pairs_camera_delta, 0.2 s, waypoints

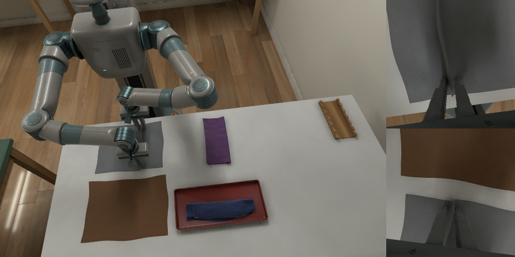R -247 167 1151, 6 51 86, -99 11 0, 17. L -266 -6 1255, 6 51 86, -99 11 0, 17. Base. Camera 1934, -6 -51 -86

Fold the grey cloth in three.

R: position x=-4 y=+2 z=+2 rotation rx=+0.1 ry=-0.1 rz=+0.1 grip=-2 | L: position x=-3 y=+2 z=+3 rotation rx=+0.1 ry=-0.3 rz=+0.1 grip=-3
